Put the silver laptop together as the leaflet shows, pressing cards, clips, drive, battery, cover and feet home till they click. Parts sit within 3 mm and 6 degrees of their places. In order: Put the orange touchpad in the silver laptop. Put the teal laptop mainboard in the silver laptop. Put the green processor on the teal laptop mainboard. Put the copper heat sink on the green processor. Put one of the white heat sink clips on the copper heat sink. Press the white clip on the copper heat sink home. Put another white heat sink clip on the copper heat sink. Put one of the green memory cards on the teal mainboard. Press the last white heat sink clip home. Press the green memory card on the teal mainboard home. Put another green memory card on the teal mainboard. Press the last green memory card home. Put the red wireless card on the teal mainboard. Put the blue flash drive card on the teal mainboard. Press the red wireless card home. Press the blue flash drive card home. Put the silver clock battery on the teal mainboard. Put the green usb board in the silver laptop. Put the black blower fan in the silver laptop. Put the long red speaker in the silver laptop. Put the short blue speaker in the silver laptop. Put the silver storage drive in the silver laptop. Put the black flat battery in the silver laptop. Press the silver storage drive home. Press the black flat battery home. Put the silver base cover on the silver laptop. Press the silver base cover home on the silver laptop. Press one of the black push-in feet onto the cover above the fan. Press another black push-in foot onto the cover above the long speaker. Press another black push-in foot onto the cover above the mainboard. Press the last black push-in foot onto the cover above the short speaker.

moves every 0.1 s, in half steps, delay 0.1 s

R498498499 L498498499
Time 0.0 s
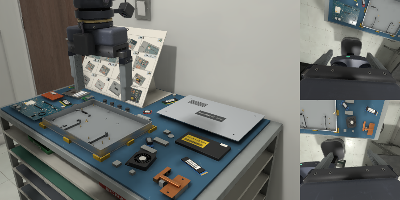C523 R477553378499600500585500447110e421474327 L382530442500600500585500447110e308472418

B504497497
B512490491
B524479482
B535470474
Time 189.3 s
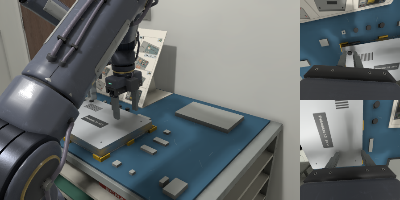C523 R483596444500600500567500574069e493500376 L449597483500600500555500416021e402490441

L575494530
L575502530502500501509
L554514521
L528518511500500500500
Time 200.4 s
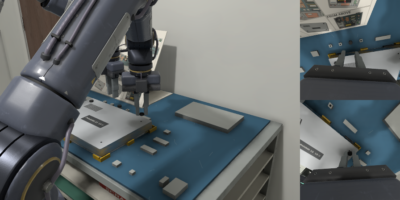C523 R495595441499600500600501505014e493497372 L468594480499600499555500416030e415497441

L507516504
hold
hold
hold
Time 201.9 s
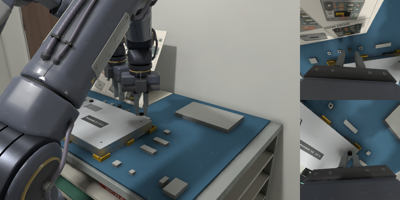C523 R495595441499600499600501505014e493498373 L473598483500600500555500416030e418501443

R496520492 L499524497
R499520496 L499524497
R501516498 L499524497
R501510498 L498520499
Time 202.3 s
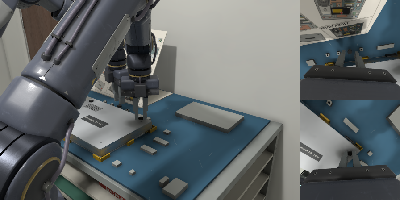C523 R494599440499600499600501505014e494499373 L473603483500600500555500416030e419503444

R499504497 L498514499
L499508497
hold
hold
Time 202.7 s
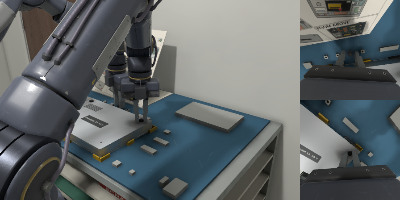C523 R494600440499600499600501504014e494499374 L473606483500600500555500416030e420504445

hold
R499508497 L501498498499500502470
R499514497
R499518497
R499524497500500500500 L498498499
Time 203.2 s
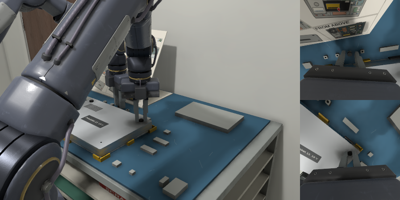C523 R494600440499600500600501504014e494499374 L473606483499600500555500416030e420505445

hold
R499522497
R499508497
R499496497
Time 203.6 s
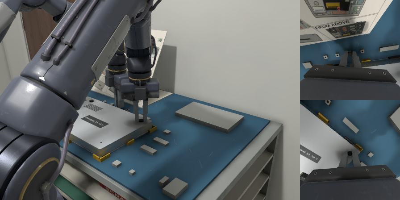C523 R494600440499600500600501504014e494499374 L473606483499600500555500416014e420505445

R499494497
hold
hold
R499494497500500500510
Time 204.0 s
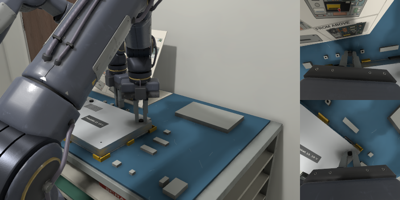C523 R494600440499600500600501504014e494499374 L473606483499600500555500416014e420505445

R499494497500500500507
hold
hold
hold
hold
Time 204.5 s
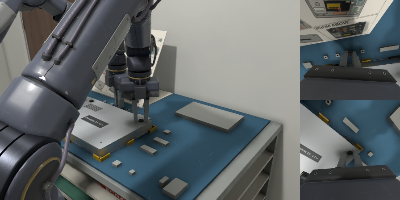C523 R494599440499600500600501504021e493499374 L473606483499600500555500416014e420504445

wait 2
R505482497 L498482499
R514466494 L499460497
R547466483 L499434491
R583482469 L499424477500506500500
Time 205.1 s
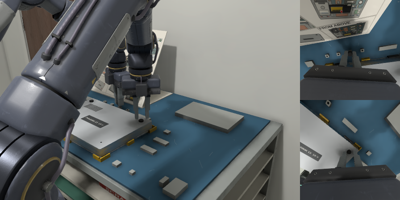C523 R496596440499600500600501505021e494497372 L473603483499600500555500416014e419503444

R613496462 L497444442500518500500
R621504460501500498500 L495468408500530500500
R594510468 L491490380500536500500
R561510479 L489496369500540500500
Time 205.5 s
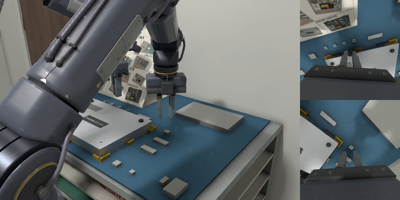C523 R516595433499600500600501505021e502498366 L472592473500600500545500411014e414493438

R526506489 L489500362499542502500
L489500360499544502500
L489504362500544500500
L488508364500542500500
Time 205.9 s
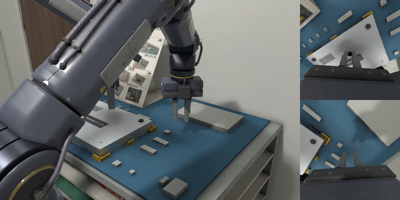C523 R524596431500600500600500505021e505500364 L471591449499600500521501402014e411485428

L490510365499542502500
L491512376497538501500
L491512407498528499500
L494508439498518499500
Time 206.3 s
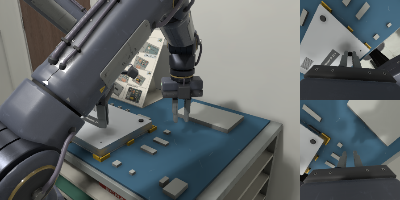C523 R524596431500600500600500505021e505500364 L468593418499600501487501401014e411481420

L498502474
L499500491
L498500499500500500500
hold
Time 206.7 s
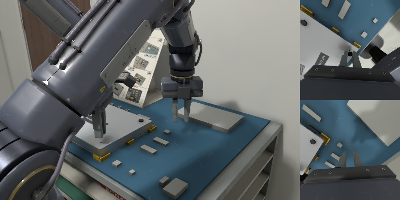C523 R524596431500600500600500505021e505500364 L468595410499600500479500402014e413481418

hold
hold
hold
L497498501
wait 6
L498508499
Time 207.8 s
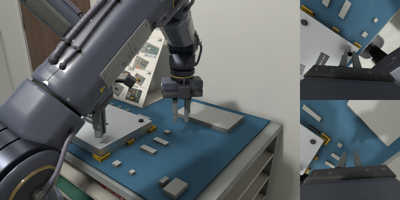C523 R524596431500600500600500505021e505500364 L468595411499600500479500402014e413481418

L497516501
L497522501
L498522499
L498516499
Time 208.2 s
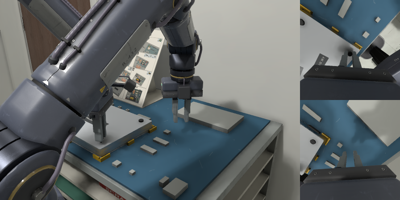C523 R524596431500600500600500505021e505500364 L467598411499600500479500402014e414482418

L498510499
hold
hold
L498508499
L498514499
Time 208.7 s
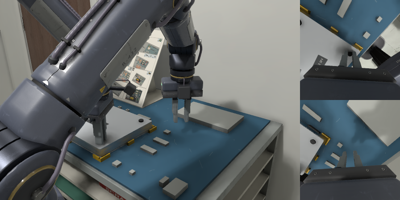C523 R524596431500600500600500505021e505500364 L468600411499600500479500402014e416483419

L498518499
R500500500 L496522499
L496522499
L496520499
